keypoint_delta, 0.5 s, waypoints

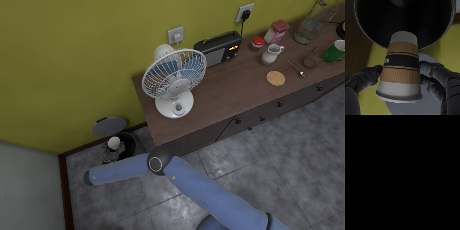R -473 1144 258, -9 65 75, -99 -1 -12, 69, tips 0 -49 176, 15 42 178, -15 42 178. Camera 1615, -5 92 39, 100 5 0

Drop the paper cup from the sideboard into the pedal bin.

R496580504492500496521501505t500502500i500498500m500497500
